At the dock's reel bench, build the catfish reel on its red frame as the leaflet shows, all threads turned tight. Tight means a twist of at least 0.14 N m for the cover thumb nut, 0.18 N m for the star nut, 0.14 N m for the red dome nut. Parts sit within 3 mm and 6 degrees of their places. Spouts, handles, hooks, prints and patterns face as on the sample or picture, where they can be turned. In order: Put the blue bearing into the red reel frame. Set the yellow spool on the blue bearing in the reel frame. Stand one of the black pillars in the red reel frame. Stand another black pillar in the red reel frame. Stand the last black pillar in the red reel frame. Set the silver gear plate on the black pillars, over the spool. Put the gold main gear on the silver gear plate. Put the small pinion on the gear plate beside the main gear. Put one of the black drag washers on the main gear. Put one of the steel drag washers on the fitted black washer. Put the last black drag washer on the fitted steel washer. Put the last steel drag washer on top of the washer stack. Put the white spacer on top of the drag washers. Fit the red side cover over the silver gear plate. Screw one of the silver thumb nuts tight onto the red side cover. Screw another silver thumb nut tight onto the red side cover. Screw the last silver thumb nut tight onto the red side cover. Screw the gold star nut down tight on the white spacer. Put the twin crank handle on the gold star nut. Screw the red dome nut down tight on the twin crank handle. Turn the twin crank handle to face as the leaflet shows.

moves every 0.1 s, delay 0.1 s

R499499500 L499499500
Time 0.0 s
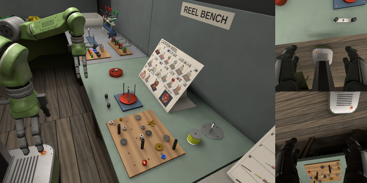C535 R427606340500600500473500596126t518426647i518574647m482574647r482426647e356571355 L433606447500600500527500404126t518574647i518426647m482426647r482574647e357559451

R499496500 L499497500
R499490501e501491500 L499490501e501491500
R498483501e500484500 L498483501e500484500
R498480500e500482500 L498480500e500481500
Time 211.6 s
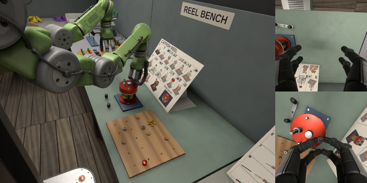C535 R509615435500600500564500577013t518485647i518514646m482506644r482493644e471565368 L461597488500600500458500591108t518562647i518438646m482438647r482562647e418559428

R503499506500452500500t500499500i500502500m500502500r500498500
R502500508500442500500t500499500
R499500508500440500500
R498499507501440500500i500500499
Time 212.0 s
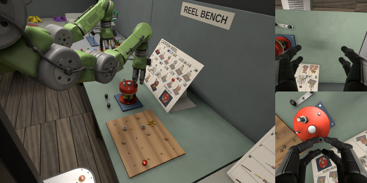C535 R510615438500600500509500600017t518483647i518516646m482508644r482492644e472562371 L461597488500600500458500591108t518562647i518438646m482438647r482562647e418559428

R495499507501440500500i500499500
R494498506500440500500t500501499i500500501m500505501r500495501
R492499504500440500500t500501500i500500501m500505502r500495502
R491499503501440500500m500505502r500495502
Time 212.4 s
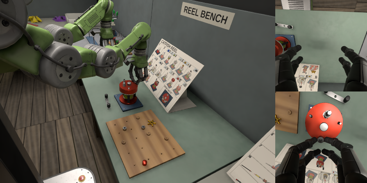C535 R508615441500600500428500569017t518483647i518516646m482509644r482490644e472558373 L461597488500600500458500591108t518562647i518438646m482438647r482562647e418559428

R491500501500444500500
R494499499500465500500
R497499498500487500500
hold
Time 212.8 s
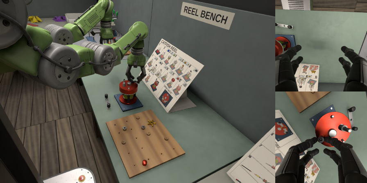C535 R505615443500600500400500502017t518483647i518516647m482514646r482486646e471557373 L461597488500600500458500591108t518562647i518438646m482438647r482562647e418559428

hold
R500499498500503500500t500504500i500497500m500499501r500501501
R501499498500508500500t500508497i500489496m500492497r500508497
R504499498501528500500t500515494i500478491m500481492r500519492
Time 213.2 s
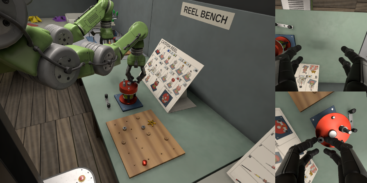C535 R505615443500600500400500501016t518484647i518516647m482514646r482486646e471557373 L461597488500600500458500591108t518562647i518438646m482438647r482562647e418559428

R507499497501548500500t500517492i500474487m500478489r500522489
R508499495500558500500t500514494i500479490m500488494r500512494
R507499493500560500500t500513495i500481492m500491496r500509496
R506498491500560500500t500511495i500484493m500493497r500507497
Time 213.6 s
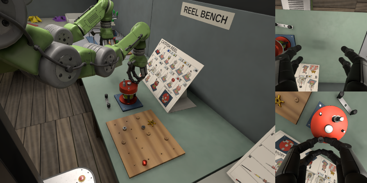C535 R507615442500600500418500558011t518486646i518514646m482505643r482494643e472558373 L461597488500600500458500591108t518562647i518438646m482438647r482562647e418559428

R504499490500560500500t500510496i500486494m500495498r500505498
R502499489500560500500t500509497i500487495m500496499r500504499
R500499489500560500500t500508497i500488496m500497499r500503499
R497499489500560500500i500489496m500498499r500503499
